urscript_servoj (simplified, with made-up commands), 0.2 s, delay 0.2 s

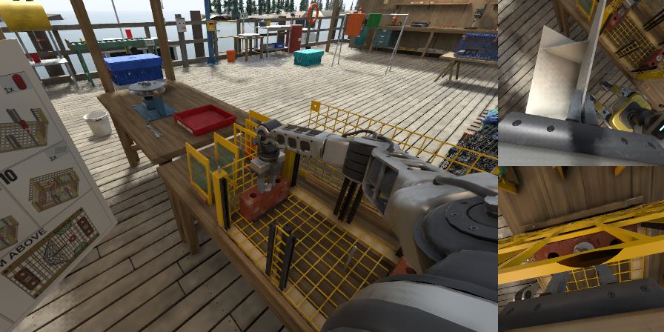R joints 57 53 -62 57 -107 80 0, 501 -467 861, 0 -1 -100, 1 -100 1, 44. L joints 116 43 -65 105 -62 104 18, 362 128 1300, 19 -28 -94, -83 -56 0, 3. Torso joints 468. Base. Head -40 36. Camera 107 -56 1357, 62 -52 -59, -64 -77 0
right: servoj([0.9971, 0.9229, -1.0845, 0.9902, -1.8636, 1.3985, 0.0017])
right: rq_move(152)
left: servoj([2.0262, 0.7532, -1.1392, 1.8296, -1.0857, 1.8173, 0.3097])
left: rq_move(249)
set_torso([0.468])
set_base([0.000, 0.000, 0.0000])
set_head([-0.6984, 0.6284])

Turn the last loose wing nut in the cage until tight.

right: servoj([0.9787, 0.9497, -1.0827, 1.0422, -1.8579, 1.3959, 0.0268])
left: servoj([2.0285, 0.7522, -1.1389, 1.8289, -1.0865, 1.8193, 0.3096])
left: rq_move(255)
set_base([0.000, 0.000, 0.0001])
